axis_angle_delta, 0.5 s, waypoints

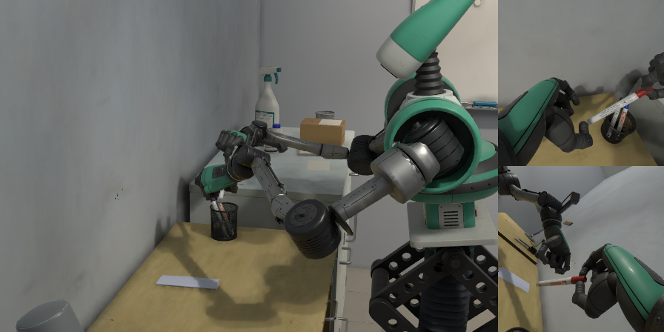R 571 -197 227, 36 71 -60, 0 65 76, 1, tips 17 34 106, 19 56 108, 7 45 63, -10 43 56, -22 41 51. L 566 -94 179, 7 -66 -75, -100 -7 -3, 18, tips 16 -23 107, 17 -70 107, 6 -43 74, -10 -40 66, -22 -39 60. Camera 163 1657 753, 17 -95 -27, -98 -18 1

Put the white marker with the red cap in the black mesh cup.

right position: 0.4 0.1 2.9; rotation: -1.00 0.05 0.01 16.8; gripper: 0.0; thumb: 0.0 0.5 -0.3; index: 0.1 -0.7 -0.4; middle: 0.0 0.0 0.0; ring: 0.0 0.0 0.0; little: 0.1 -0.1 0.1
left position: -0.2 1.7 1.5; rotation: 0.34 0.66 -0.68 0.2; gripper: 1.8; thumb: 0.0 0.0 -0.1; index: 0.0 0.0 0.0; middle: 0.0 0.0 -0.1; ring: 0.0 0.1 0.0; little: 0.0 0.0 0.0
